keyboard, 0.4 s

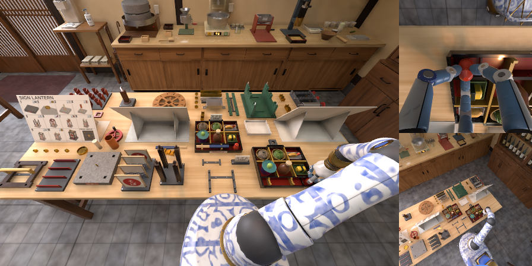R 580 771 325, 0 100 -1, -87 0 50, 16, tips 0 -16 145, 15 8 146, -14 8 146. Base. Camera 826, 0 77 63, 100 0 0

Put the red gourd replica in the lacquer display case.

> f2 w1 x15 thumb 0 -5 2 index 6 5 5 middle -6 4 3
